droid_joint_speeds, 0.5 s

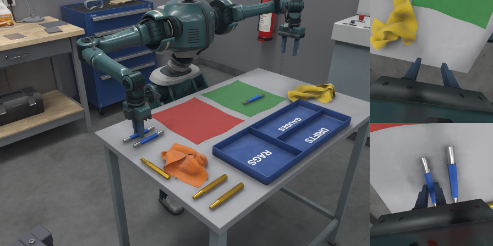R joints 109 97 -119 101 -94 81 -87, 333 -532 13, 1 0 -100, 100 4 1, 16. L joints 104 62 -90 110 -80 98 -41, 421 282 165, 1 -1 -100, -100 0 -1, 50. Torso joints 359. Base. Camera 1262 -1114 665, -66 57 -49, 66 75 -2

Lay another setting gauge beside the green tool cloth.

[0.04, 0.02, 0.13, 0.04, 0.02, 0.17, 0.02, 1.00, 0.00, 0.00, 0.00, 0.00, 0.00, 0.00, 0.00, 0.54, 0.000, 0.000, 0.000, 0.000]
